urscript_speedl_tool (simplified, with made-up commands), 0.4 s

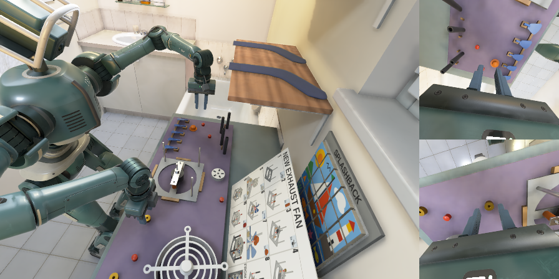R -161 621 322, 0 100 0, 15 0 99, 39. L -3 485 769, 0 100 1, -100 0 5, 26. Base. Camera 675, 5 66 75, 100 -7 0

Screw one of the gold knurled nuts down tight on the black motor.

right: speedl(in_tool([0.000, 0.000, 0.015, 0.00, 0.00, 0.00]), a=5)
right: rq_move(165)
left: speedl(in_tool([-0.002, 0.000, 0.002, 0.00, 0.00, 0.00]), a=5)
left: rq_move(195)
set_base([0.000, 0.000, 0.000])
